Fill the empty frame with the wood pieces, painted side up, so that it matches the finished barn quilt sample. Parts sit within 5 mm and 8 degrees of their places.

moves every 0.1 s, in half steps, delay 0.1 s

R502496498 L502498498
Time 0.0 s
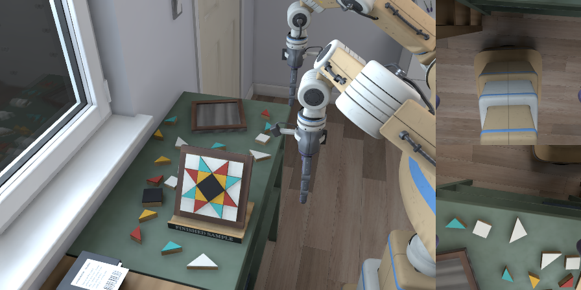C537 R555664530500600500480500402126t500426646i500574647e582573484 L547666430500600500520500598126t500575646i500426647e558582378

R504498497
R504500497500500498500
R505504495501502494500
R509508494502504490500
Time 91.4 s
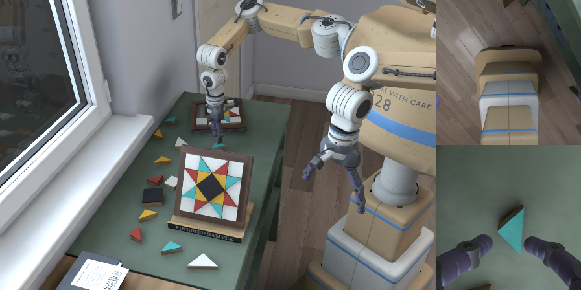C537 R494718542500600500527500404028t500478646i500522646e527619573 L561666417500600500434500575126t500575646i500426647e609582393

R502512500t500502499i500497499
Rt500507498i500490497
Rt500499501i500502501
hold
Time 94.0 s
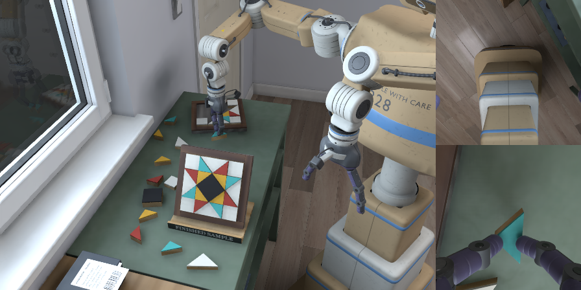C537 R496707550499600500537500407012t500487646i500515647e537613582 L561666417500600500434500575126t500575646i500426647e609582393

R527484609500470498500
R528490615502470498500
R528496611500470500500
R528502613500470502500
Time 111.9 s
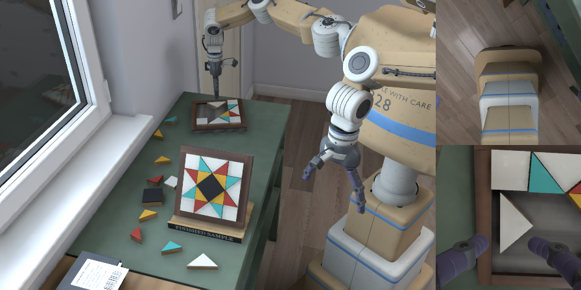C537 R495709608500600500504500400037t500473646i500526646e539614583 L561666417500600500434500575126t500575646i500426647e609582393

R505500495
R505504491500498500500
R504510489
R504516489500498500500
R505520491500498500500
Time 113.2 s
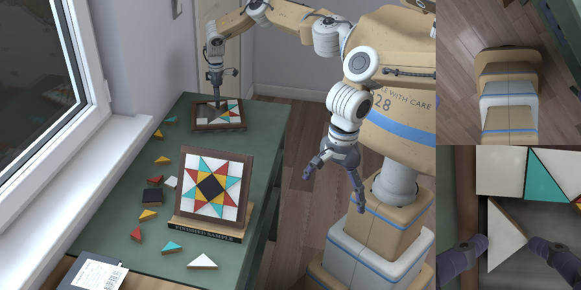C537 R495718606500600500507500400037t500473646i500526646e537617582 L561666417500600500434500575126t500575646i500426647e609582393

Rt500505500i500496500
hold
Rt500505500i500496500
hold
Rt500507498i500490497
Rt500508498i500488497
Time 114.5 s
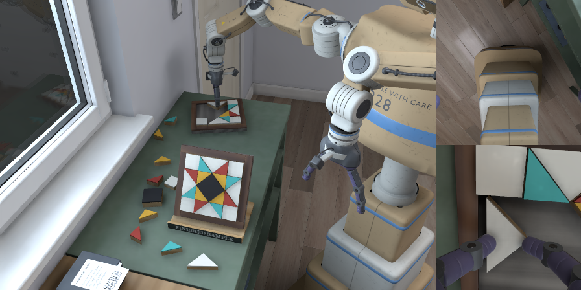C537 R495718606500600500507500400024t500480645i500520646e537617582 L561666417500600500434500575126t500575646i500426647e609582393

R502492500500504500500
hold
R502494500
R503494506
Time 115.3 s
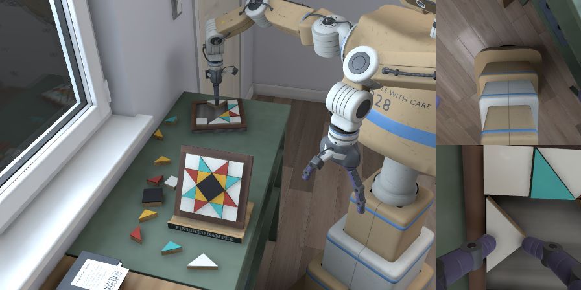C537 R495717608500600500505500400024t500480645i500520646e537617582 L561666417500600500434500575126t500575646i500426647e609582393

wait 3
Rt500510496i500484494
Rt500504498i500493497
Rt500496500i500502500
Rt500493501i500506501
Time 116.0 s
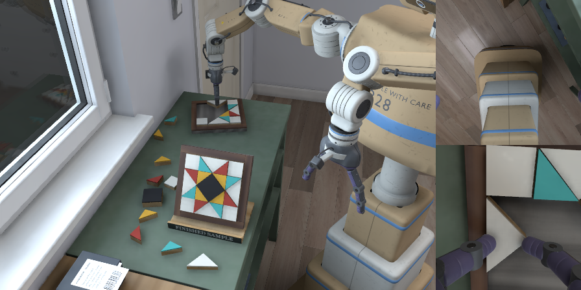C537 R495717608500600500505500400024t500480645i500520646e536617581 L561666417500600500434500575126t500575646i500426647e609582393

R504496499t500493501i500507501
Ri500505501
Rt500499500
hold
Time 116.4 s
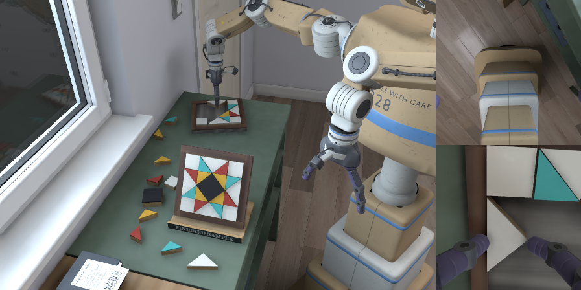C537 R495717608500600500505500400036t500473646i500526647e536617581 L561666417500600500434500575126t500575646i500426647e609582393

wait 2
R503484495
R503462491500496502500
R494452464499486504500
R480456422499474504500
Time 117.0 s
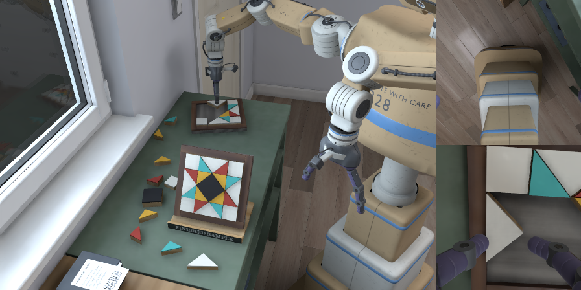C537 R494712607499600500507500400036t500473646i500526647e538615583 L561666417500600500434500575126t500575646i500426647e609582393

R469466392499468506500
R465478378499468506500e491506495
R462486372497470507500
R462492376497472505500
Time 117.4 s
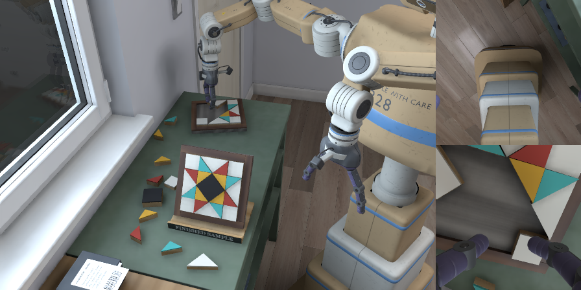C537 R487707583494600499530501405036t500473646i500526647e541613584 L561666417500600500434500575126t500575646i500426647e609582393

R465496380497472505500
R462496374497470505500
R462498374495470505500
R464500374495472505500
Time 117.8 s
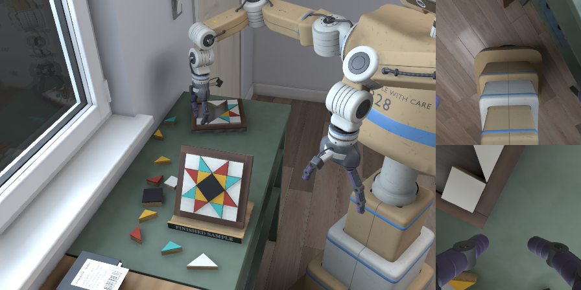C537 R478706556491600496550500413036t500473646i500526647e532615578 L561666417500600500434500575126t500575646i500426647e609582393

R465502378495472507500
R462502374495472507500
R463504378495472505500
R463506378497472505500
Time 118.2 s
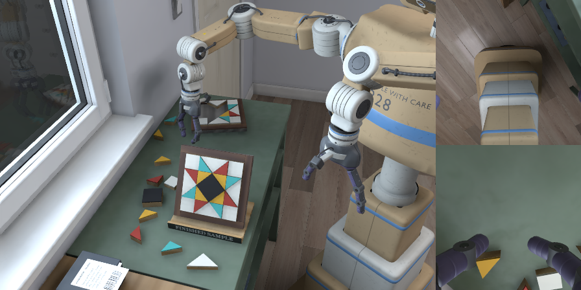C537 R469707529489599490567500426036t500473646i500526647e520620566 L561666417500600500434500575126t500575646i500426647e609582393

R465510378497470505500
R466514386495472505500
R471514403495476505500e471512416
R482512434497482505500
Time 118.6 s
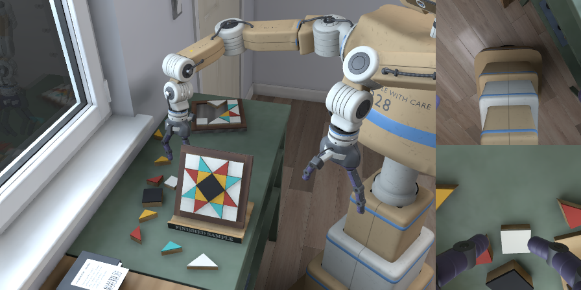C537 R461711503490598484581499442036t500473646i500526647e510625547 L561666417500600500434500575126t500575646i500426647e609582393

R490506461497488505500
R500500486
hold
hold
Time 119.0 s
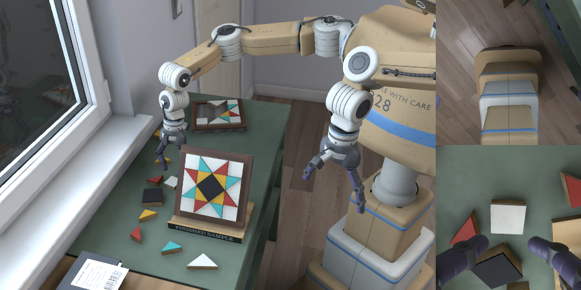C537 R459713496489598482585500448036t500473646i500526647e507626539 L561666417500600500434500575126t500575646i500426647e609582393

hold
hold
hold
R502498502
hold
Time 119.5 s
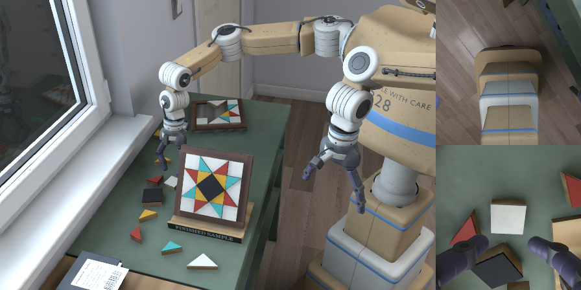C537 R459713496489598482585500448036t500473646i500526647e508626539 L561666417500600500434500575126t500575646i500426647e609582393

hold
hold
R506510501
R504524501
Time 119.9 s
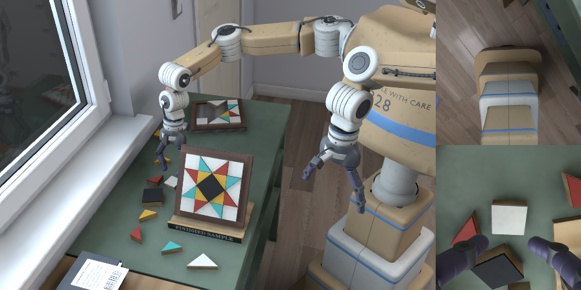C537 R458713496489598482585500448036t500473646i500526647e508626539 L561666417500600500434500575126t500575646i500426647e609582393

R504532501
R504532499
R504522501
R504510501
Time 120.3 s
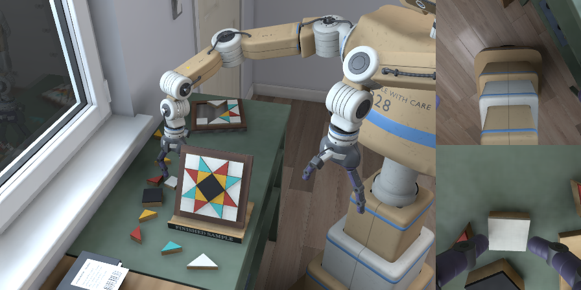C537 R459721496489598482585500448036t500473646i500526647e508629537 L561666417500600500434500575126t500575646i500426647e609582393

R504502499
hold
hold
Rt500505500i500495500
hold
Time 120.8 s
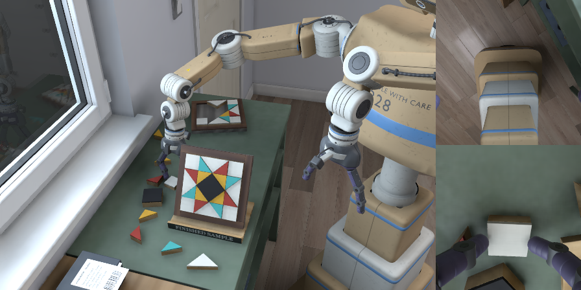C537 R459722496489598482585500448036t500473646i500526647e508630536 L561666417500600500434500575126t500575646i500426647e609582393

Rt500505500i500495500
Rt500503499i500495499
Rt500507498i500489497
Rt500508498i500487496
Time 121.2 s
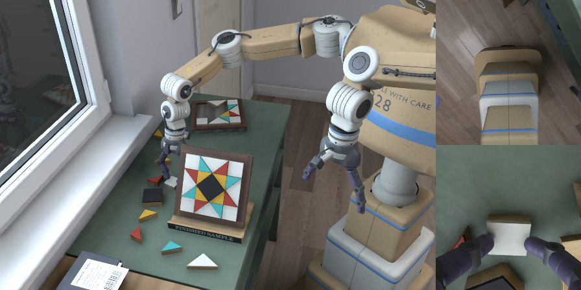C537 R459722496489598482585500448027t500479646i500522647e508630537 L561666417500600500434500575126t500575646i500426647e609582393

Rt500507498i500488496
Rt500508498i500487496
Rt500509497i500486495
Ri500485495
Rt500510496i500483494
R504496499t500511496i500482494
R504490501t500512496i500481493
R504472501500502500500t500510496i500484494
R506450509500506500500t500506498i500490497
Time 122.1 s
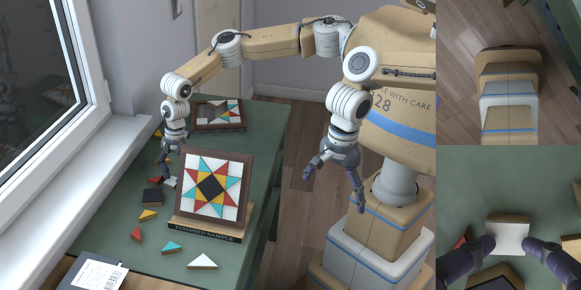C537 R459721496489598482585500447024t500480646i500520646e508630537 L561666417500600500434500575126t500575646i500426647e609582393

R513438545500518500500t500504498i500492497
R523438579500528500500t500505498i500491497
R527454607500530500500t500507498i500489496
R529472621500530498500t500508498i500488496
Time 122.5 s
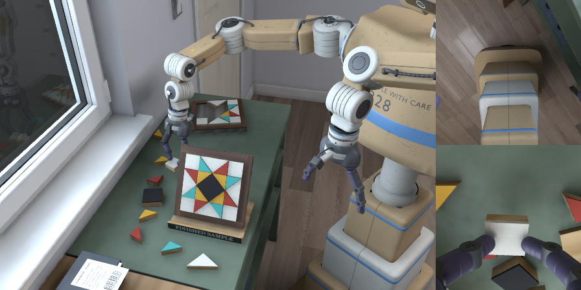C537 R461709508486598484576501435024t500479645i500520646e511624549 L561666417500600500434500575126t500575646i500426647e609582393

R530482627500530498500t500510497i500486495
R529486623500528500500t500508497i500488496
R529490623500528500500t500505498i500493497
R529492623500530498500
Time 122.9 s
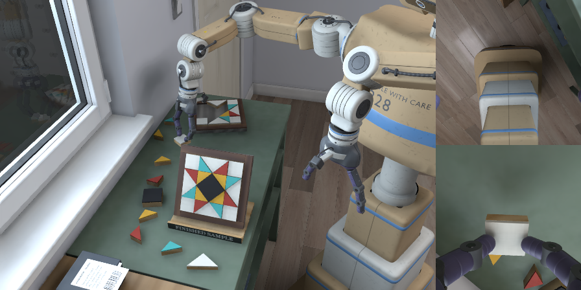C537 R467706536482598487560500420024t500480646i500520646e522620568 L561666417500600500434500575126t500575646i500426647e609582393

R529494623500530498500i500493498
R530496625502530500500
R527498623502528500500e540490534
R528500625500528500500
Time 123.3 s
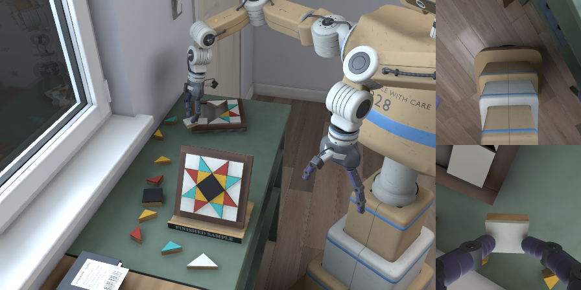C537 R472705563481598492540500408024t500480646i500520646e533614579 L561666417500600500434500575126t500575646i500426647e609582393

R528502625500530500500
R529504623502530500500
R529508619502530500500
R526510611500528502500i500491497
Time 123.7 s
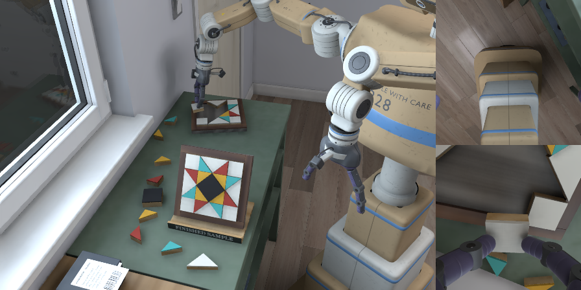C537 R478707591480598496519500402024t500480646i500520646e540613584 L561666417500600500434500575126t500575646i500426647e609582393

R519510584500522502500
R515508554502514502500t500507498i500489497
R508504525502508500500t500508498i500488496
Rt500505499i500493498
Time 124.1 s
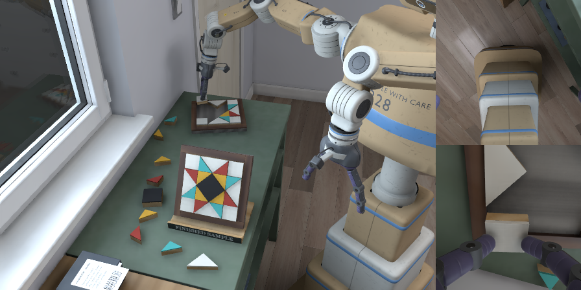C537 R481710607479598499505500400024t500480646i500520646e540614584 L561666417500600500434500575126t500575646i500426647e609582393

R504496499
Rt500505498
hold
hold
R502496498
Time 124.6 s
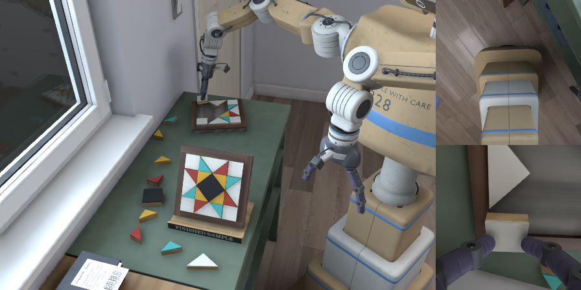C537 R481710607480598499504500400024t500480646i500520646e540614584 L561666417500600500434500575126t500575646i500426647e609582393

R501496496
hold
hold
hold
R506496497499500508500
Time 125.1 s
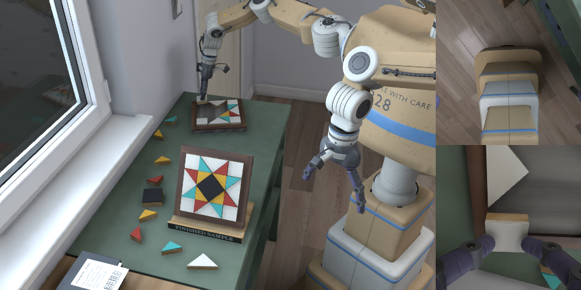C537 R481710607480598499504500400024t500480646i500520646e540614584 L561666417500600500434500575126t500575646i500426647e609582393

R507496495500500514500
R509496494499500516500
R507496495499500516500e537510518
R505502495500500512500i500492497e526512514
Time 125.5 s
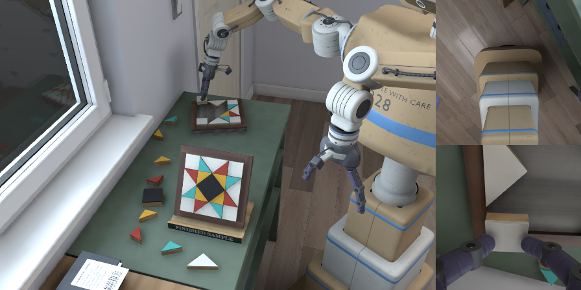C537 R481710606472596499504500400024t500480646i500520646e546613587 L561666417500600500434500575126t500575646i500426647e609582393

R503508495499500508500
R504514497
R504520499i500493498
R504520499
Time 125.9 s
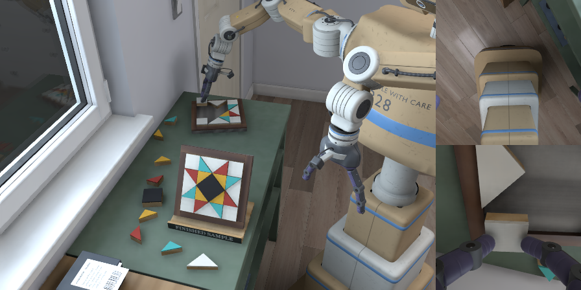C537 R481712606466594499504500400024t500479646i500519646e550615589 L561666417500600500434500575126t500575646i500426647e609582393

R502514500
R503508504
R501502504
R499498504
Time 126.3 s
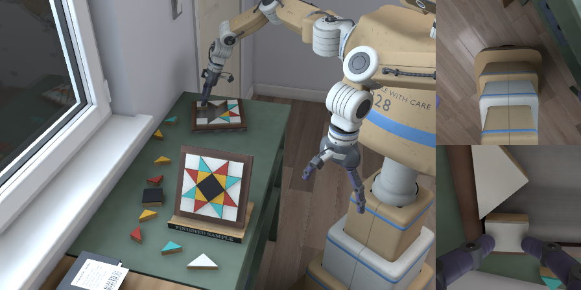C537 R481717606466594499504500400024t500479646i500520646e548617588 L561666417500600500434500575126t500575646i500426647e609582393

R501498506
R502498502
R502498500
hold
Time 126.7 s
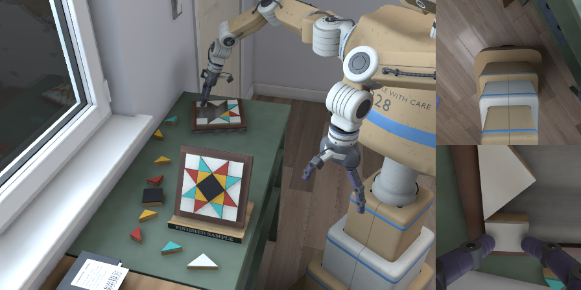C537 R481717607466594499504500400024t500479646i500520646e547618588 L561666417500600500434500575126t500575646i500426647e609582393

Rt500506498i500492497
Rt500505499i500493498
Rt500506498i500491497
Rt500507498i500490497
Rt500504499i500494498
Rt500498500i500501500
Rt500494500i500506500
Rt500494500i500507500
hold
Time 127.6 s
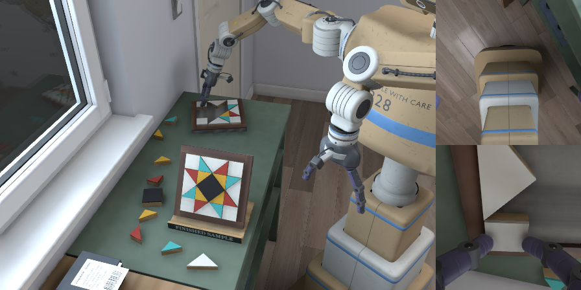C537 R480717607466594499504500400029t500476646i500522646e547618588 L561666417500600500434500575126t500575646i500426647e609582393

hold
Ri500501500
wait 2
R504492497500498500500
R503474493500492500500
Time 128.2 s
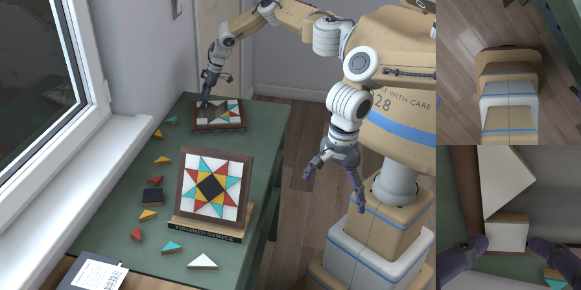C537 R480717607466594499504500400036t500473646i500526646e547618588 L561666417500600500434500575126t500575646i500426647e609582393

R504454485500480498500
R504450447499456496500
R500460407501436496500
R498472383501428496500
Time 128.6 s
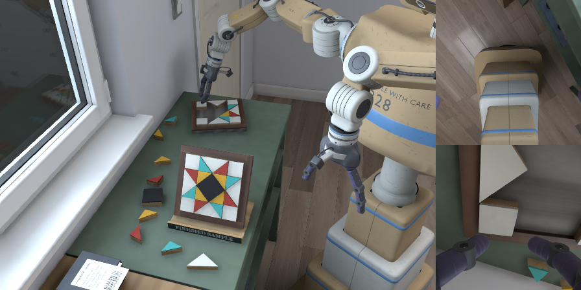C537 R481710602468594493521500402037t500473646i500526646e548613588 L561666417500600500434500575126t500575646i500426647e609582393

R499482375501430496500
R501488374501432496500
R500492370501432496500
R500494372502432498500
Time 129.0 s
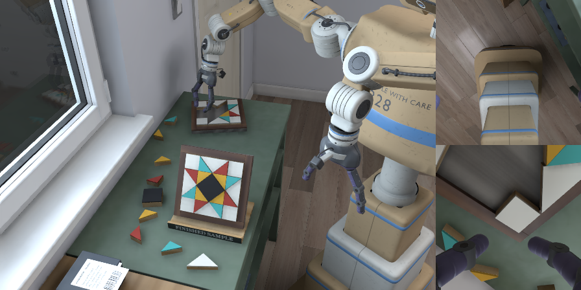C537 R480706576478595480567501426037t500473646i500526646e544609586 L561666417500600500434500575126t500575646i500426647e609582393

R500496372502434498500
R501498374504436497500
R499500375504436497500
R498502371504434499500
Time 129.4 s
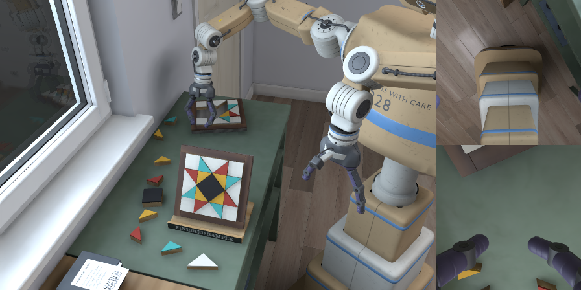C537 R480706548491596475595500468037t500473646i500526646e534612579 L561666417500600500434500575126t500575646i500426647e609582393

R500504370504434499500
R501504374504434499500e428544412
R500508372504434501500
R499510377504436501500
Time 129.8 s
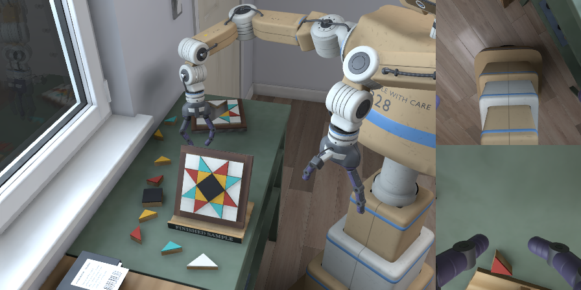C537 R480708520504597476598500518037t500473646i500526646e519622564 L561666417500600500434500575126t500575646i500426647e609582393

R503514388504440501500e448508385
R503512415502450502500e462492403
R500508447501466504500e477494433
R502504473500482502500e490500459
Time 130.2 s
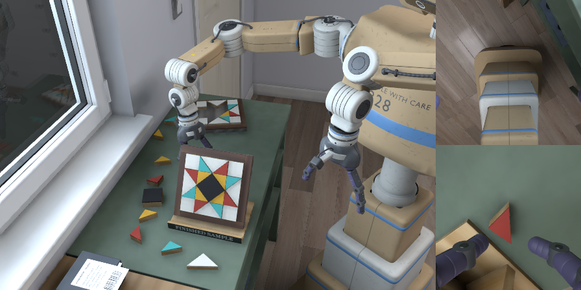C537 R479711496513598483581499558037t500473646i500526646e508625542 L561666417500600500434500575126t500575646i500426647e609582393

Re495498483
hold
hold
R504510499500502502500
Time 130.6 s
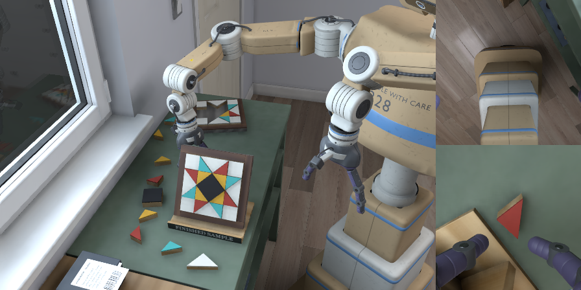C537 R479712493514598484576500565037t500473646i500526646e507624538 L561666417500600500434500575126t500575646i500426647e609582393

R504526501
R502532502500502500500
R502530502
R502522502
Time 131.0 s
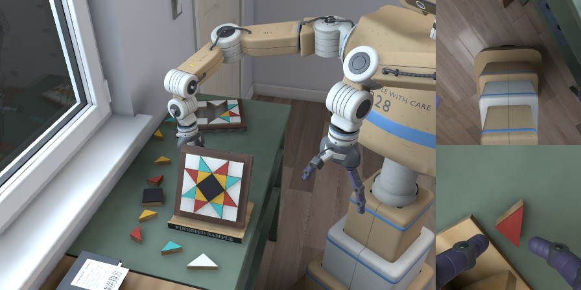C537 R479717493513598484577500564037t500473646i500526646e507626537 L561666417500600500434500575126t500575646i500426647e609582393

R504512499
R504504499
hold
hold
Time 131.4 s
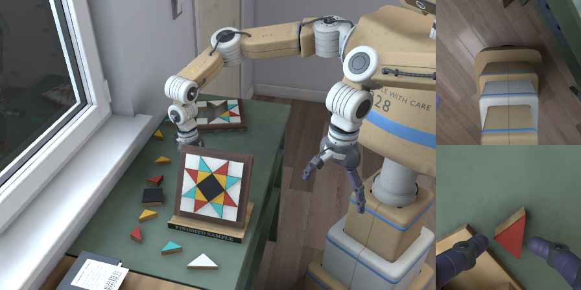C537 R479721493513598484577500564037t500473646i500526646e507628536 L561666417500600500434500575126t500575646i500426647e609582393

hold
hold
hold
R504496501
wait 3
Rt500505500i500496500
hold
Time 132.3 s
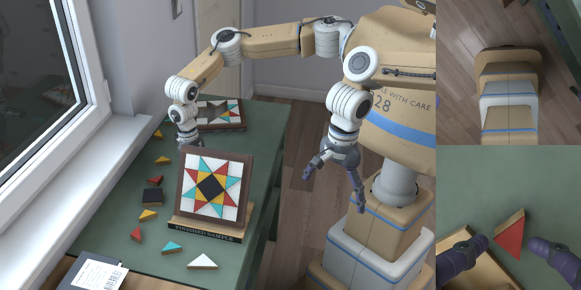C537 R479721493513598484577500564036t500473646i500526646e507628536 L561666417500600500434500575126t500575646i500426647e609582393

Ri500496500
Rt500504500i500496500
Rt500504500i500496500
Rt500504500i500496500
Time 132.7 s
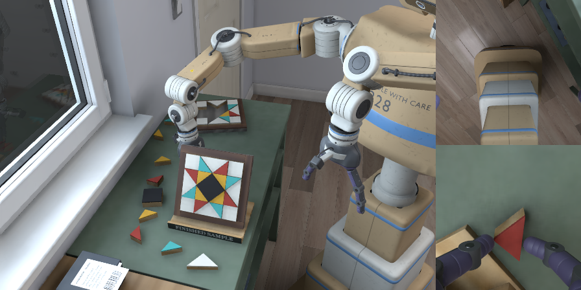C537 R479721493513598484577500564026t500479646i500521646e507628536 L561666417500600500434500575126t500575646i500426647e609582393

Rt500504500i500496500
Rt500504500i500496500
Rt500504500i500496500
Rt500504500i500501500
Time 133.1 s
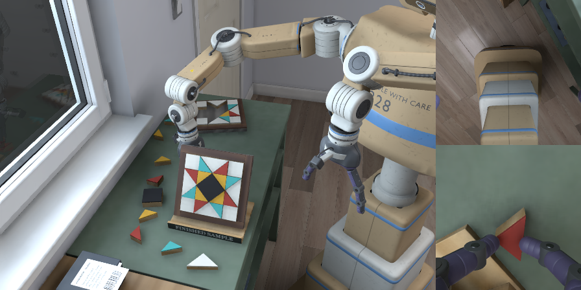C537 R479721493513598484577500564016t500485646i500517646e507628536 L561666417500600500434500575126t500575646i500426647e609582393

Rt500504500
Rt500505500
hold
Rt500505500
Rt500501500
Rt500504498i500492498
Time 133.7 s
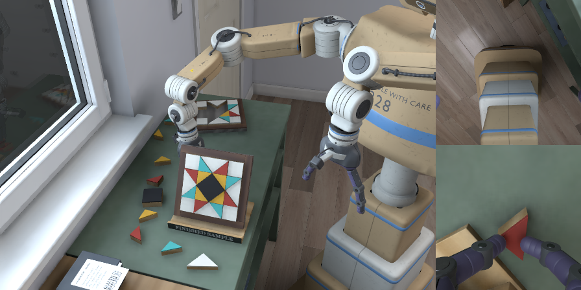C537 R479721493513598484577500564012t500490646i500519646e507628536 L561666417500600500434500575126t500575646i500426647e609582393

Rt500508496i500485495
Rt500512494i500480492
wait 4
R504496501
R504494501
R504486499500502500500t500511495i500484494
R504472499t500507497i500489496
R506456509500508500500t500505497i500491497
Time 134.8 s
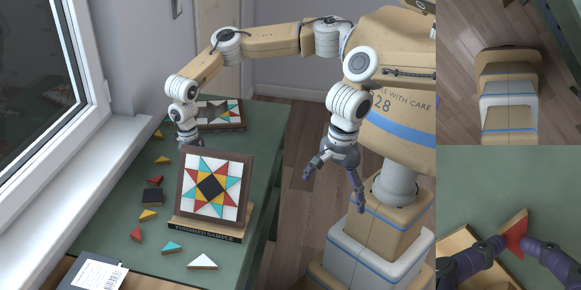C537 R479720494513598484578500563012t500490646i500518646e507628536 L561666417500600500434500575126t500575646i500426647e609582393

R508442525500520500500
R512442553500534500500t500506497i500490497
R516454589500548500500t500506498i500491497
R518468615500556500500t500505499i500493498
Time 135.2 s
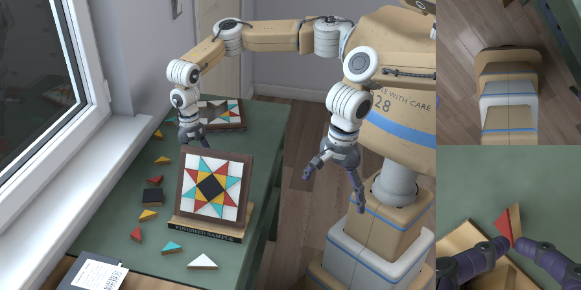C537 R480708502509598482588501547000t500495643i500511644e512622553 L561666417500600500434500575126t500575646i500426647e609582393

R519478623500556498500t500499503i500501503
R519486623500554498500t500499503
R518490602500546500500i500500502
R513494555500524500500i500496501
